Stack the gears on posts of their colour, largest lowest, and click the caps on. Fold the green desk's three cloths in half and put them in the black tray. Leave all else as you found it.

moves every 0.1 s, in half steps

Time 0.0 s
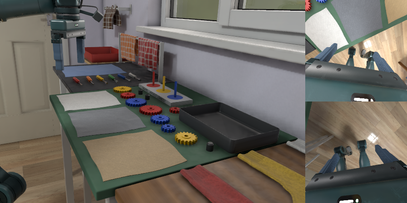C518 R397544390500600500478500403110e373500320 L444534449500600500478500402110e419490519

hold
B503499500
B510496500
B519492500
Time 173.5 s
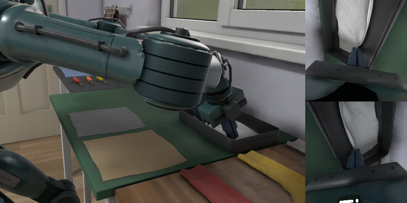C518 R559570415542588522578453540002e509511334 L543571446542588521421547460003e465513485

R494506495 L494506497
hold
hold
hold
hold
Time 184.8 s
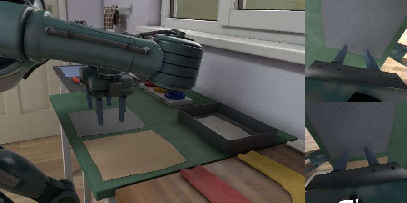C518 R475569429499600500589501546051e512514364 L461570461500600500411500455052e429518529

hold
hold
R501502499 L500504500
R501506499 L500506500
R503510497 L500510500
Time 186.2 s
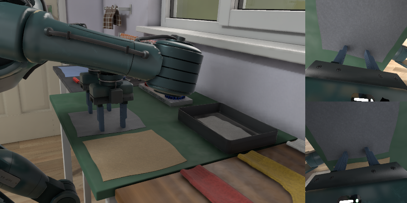C518 R476573428500600500589500545051e512516363 L461574461500600500411500454052e428520528

R500500500
R500502500 L500502500
R500506500 L500506500
R500508500 L500508500
R500510500 L500510500
L500508500500500500500
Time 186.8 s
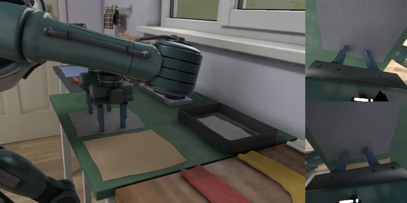C518 R476573428500600500589500546051e512516363 L461575461500600500411500454052e428520528

hold
R500508500
R500506500
hold
L500506500
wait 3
R500508500
hold
R500506500499500501500
L500508500
R500508500
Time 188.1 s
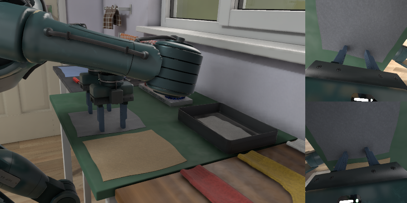C518 R476573428500600500589501545051e512516363 L461575461500600500411500454052e428520528

hold
hold
L500506500
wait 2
L500508500499500501500
R500506500500500500500
hold
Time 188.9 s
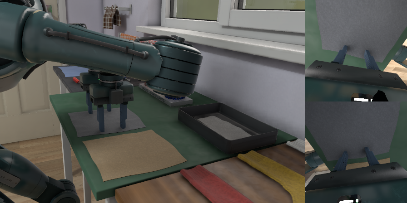C518 R476573428500600500589500545051e512516363 L461575461500600500411500454052e428520528

R500508500 L500506500
R500508500500500500495 L500506500499500501494
L500508500
hold
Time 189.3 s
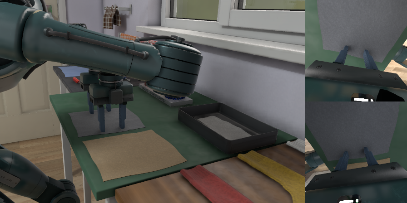C518 R476573428500600500589500546047e512516363 L461575461500600500411500454047e428520528

hold
R501506499500500500493 L499508499499500501494
hold
R501508499
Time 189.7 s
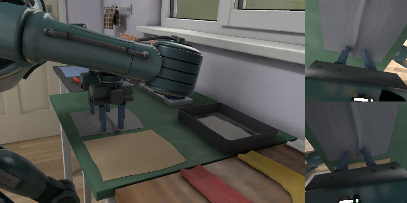C518 R476573428500600500589500546041e512516363 L461575461500600500411500454042e428520528

hold
R501508499499500499494 L497506500499500501493
L497508500
hold
hold
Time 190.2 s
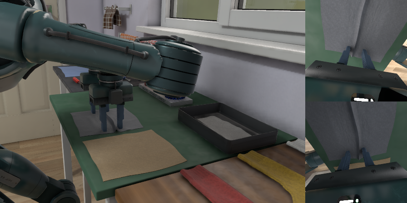C518 R476573428500600500589500546035e512516363 L461575461500600500411500454035e428520528

R503506500500500500493 L497508500499500501494
hold
R503508500
hold
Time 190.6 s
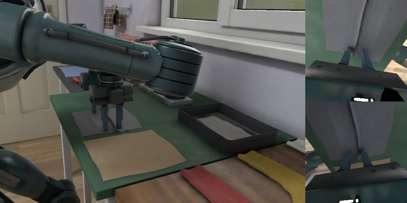C518 R476573428500600500589500546029e512516363 L461575461500600500411500454030e428520529

R501508499500502500494 L499508499500500503493
hold
hold
hold
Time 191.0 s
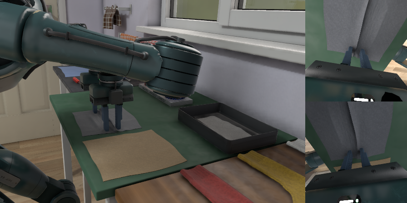C518 R476573428500600501589500545024e512516362 L461575461500600500411500454024e428520528

R501508499497500500494 L497508500499500501494
hold
R501508499499500499497
hold
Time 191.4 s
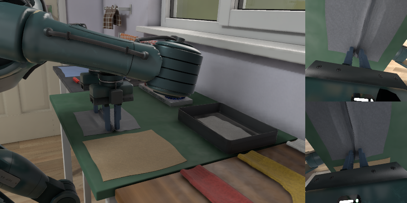C518 R476573428500600500589500545016e512516363 L461575461500600500411500454018e428520528

R500508500500500500495 L497506500499500501493
L497508500
hold
R501506499
R501506499500500500496 L499508499500500500496
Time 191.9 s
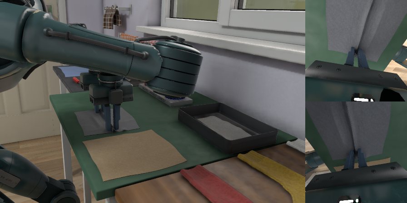C518 R476573428500600500589500545012e512516363 L461575461500600500411500454012e428520529

hold
R501508499497500500497
hold
R500508500500500500500 L497506500499500501495
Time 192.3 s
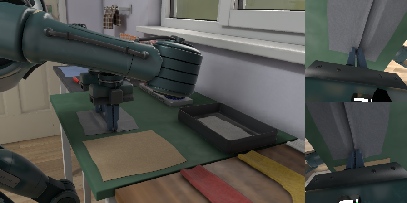C518 R476573428500600500589500545003e512516363 L461575461501600500411501454007e428520528

L497508500
hold
R501508499499500501490
hold
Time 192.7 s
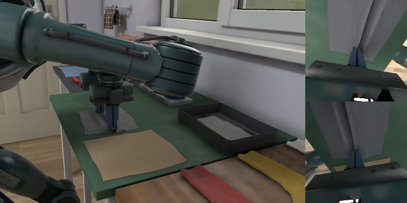C518 R476573428500600500589500545003e512516363 L461575461501600500411500454003e428520529

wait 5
R501504499 L497504500
R501500499 L497500500
R500494500 L499494499
R500486500 L500486500
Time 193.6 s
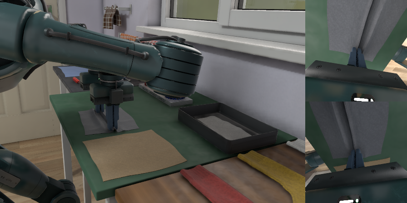C518 R476573428499600500589501545002e512516363 L461574461500600499411500454003e428520529

R500480500 L500478500
R500474500 L500474500
R500470500 L500472500501502501500
R501468501 L501470501
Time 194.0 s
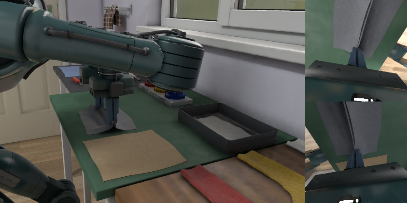C518 R476567428500600500589500546002e512513363 L461569461500600500411500454003e429518529

R501468501499500499500 L500468500
R500468500 L500468500
R500468500 L501468499
R499468501 L501470499
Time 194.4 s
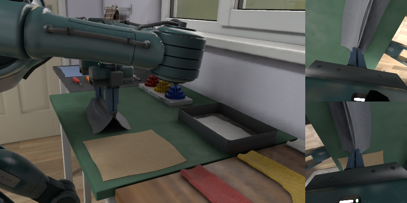C518 R476561428500600499589500546002e513510364 L461562461500600500411500455003e430514529

R501468501 L500468500
R503468503 L501468501
R507468504 L506468503
R509468505 L509470502
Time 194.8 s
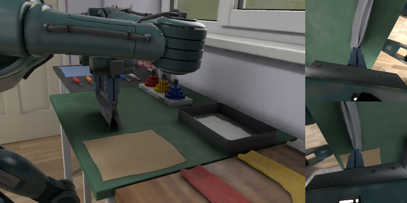C518 R477553429500600499589500546002e513506364 L462555461500600500411500455003e431511529

R510470507 L510470504
R512472508 L512472505
R513474506 L510474507
R513478506 L509476505
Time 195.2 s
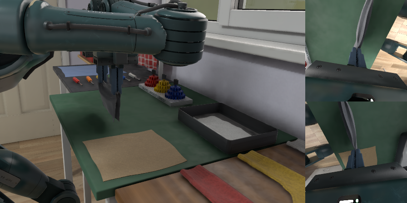C518 R479547430500600499589500546002e513502365 L464548462499600500411499455003e432508529

R512480505 L507480504
R507484504 L506484503e501484501
R506490503e501486499 L506490503e503480497
R503494503 L503494503501500501500e501482499
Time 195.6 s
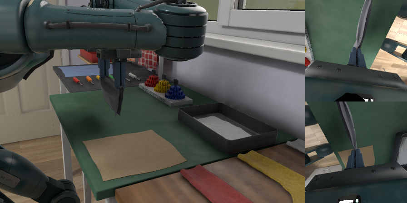C518 R481544431500600499589500546002e513500365 L465545463499600500411499455003e433504529

L501498501e501486499
Le501494499
hold
hold
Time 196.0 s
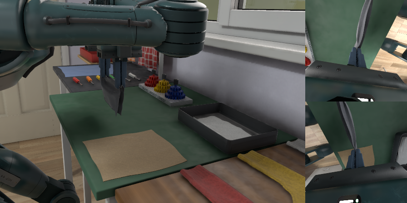C518 R481543431500600499589500546002e513499365 L466544463499600500411499455003e433503529

hold
hold
hold
hold
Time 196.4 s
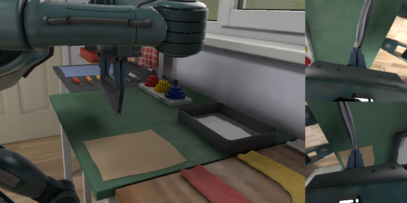C518 R481543431500600499589500546002e513499365 L466544463499600500411499455003e433503529

hold
hold
hold
hold
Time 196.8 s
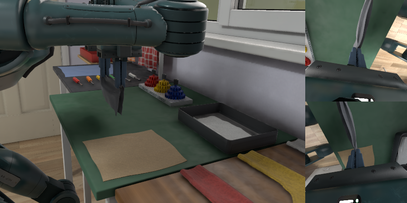C518 R481543431500600499589500546002e513499365 L465544463499600500411499455003e433503529

hold
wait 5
R506500497501500499500 L504500498
R510500495 L510498495
R515498492501500499500 L517498491500500497500
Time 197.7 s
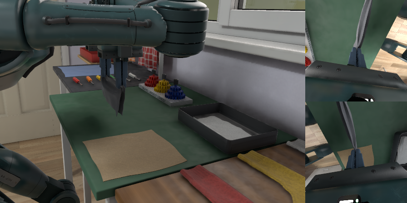C518 R482543431501600500589499546002e514499364 L466544463499600500411499455003e434503528

R522498488503500497500 L522498488501500496500
R530498484501500496500 L529498486503500494500
R536498481501500496500 L536496481503500494500
R543496477503500494500 L544496478504500493500
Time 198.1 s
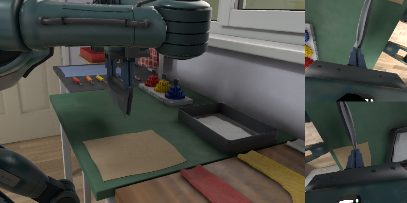C518 R487543428503600501589497546002e514499358 L471544460502600501411502455003e439502525

R550496475504500493500 L550496475504500493500
R557496470505500491500 L557496470502500491500
R562494467505500491500 L564494468504500490500
R566494466505500491500 L566494466505502488500
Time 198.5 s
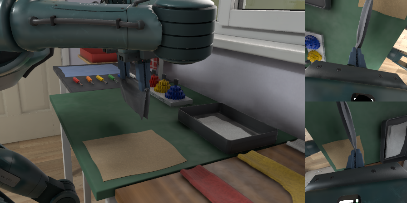C518 R500542421509599505588489545002e513499347 L485543453508600504411509455003e447501517

R568494467504502490500 L569494465505502488500
R566496466504500490500 L569494465505500488500
R568494464507500490500 L569494465505500488500
R569496465507500490500 L569494465505500488500
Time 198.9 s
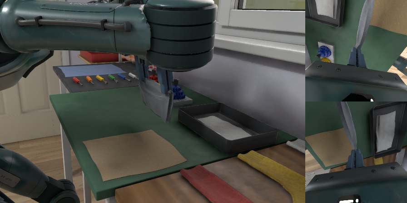C518 R515540414516598509588481545002e511499335 L499541446516598508412518456003e456499506

R568496470504500490500 L569494468504500490500
R569496474504500490500 L571494472504500487500
R573496479505500488500 L573496479504500487500
R573498491508500488500 L575496489506500487500
